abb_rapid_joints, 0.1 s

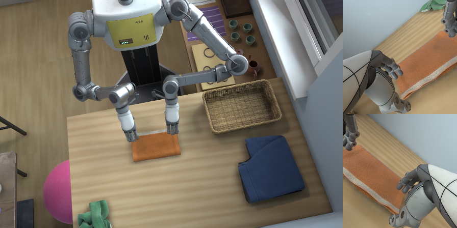R joints 19 19 -42 129 -3 -98 47, 530 -98 67, 9 2 -100, 99 7 9, 61, tips 12 12 134, 25 89 135, 6 90 135, -12 90 132. L joints 52 49 -81 133 14 -85 94, 534 94 67, 9 -3 -100, -99 10 -10, 61, tips 12 -12 135, 25 -90 136, 7 -89 136, -11 -90 131. Torso joints 712. Base. Camera 1074 49 1534, -38 4 -92, 19 98 -4
T_ROB_R: MoveAbsJ [19.3,19.0,-41.6,128.9,-2.7,-98.4,47.0], vmax, fine, tool0;
T_ROB_R: g_MoveTo 61.2;
T_ROB_R: Set_thumb [12.3,12.1,134.0];
T_ROB_R: Set_index [25.1,89.5,135.5];
T_ROB_R: Set_middle [6.4,89.6,135.0];
T_ROB_R: Set_ring [-11.6,90.0,131.5];
T_ROB_L: MoveAbsJ [52.4,48.8,-81.4,132.6,13.8,-84.6,93.6], vmax, fine, tool0;
T_ROB_L: g_MoveTo 61.4;
T_ROB_L: Set_thumb [12.2,-12.0,134.5];
T_ROB_L: Set_index [24.8,-89.7,135.7];
T_ROB_L: Set_middle [6.7,-89.5,135.6];
T_ROB_L: Set_ring [-11.1,-90.3,131.4];
Set_torso [712.2];
Set_base [0.0,0.0,0.0];

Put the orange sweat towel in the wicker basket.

T_ROB_R: MoveAbsJ [19.4,19.4,-42.0,129.0,-2.5,-98.3,47.5], vmax, fine, tool0;
T_ROB_R: g_MoveTo 61.4;
T_ROB_R: Set_thumb [12.7,12.0,134.0];
T_ROB_R: Set_index [25.1,89.7,135.5];
T_ROB_R: Set_middle [6.4,89.8,135.0];
T_ROB_R: Set_ring [-10.8,90.4,131.5];
T_ROB_L: MoveAbsJ [52.4,48.8,-81.5,132.5,13.7,-84.6,93.6], vmax, fine, tool0;
T_ROB_L: g_MoveTo 61.5;
T_ROB_L: Set_thumb [11.8,-12.0,134.5];
T_ROB_L: Set_index [24.8,-89.9,135.7];
T_ROB_L: Set_middle [6.7,-89.6,135.6];
T_ROB_L: Set_ring [-11.1,-90.8,131.4];
Set_base [0.2,0.0,0.0];
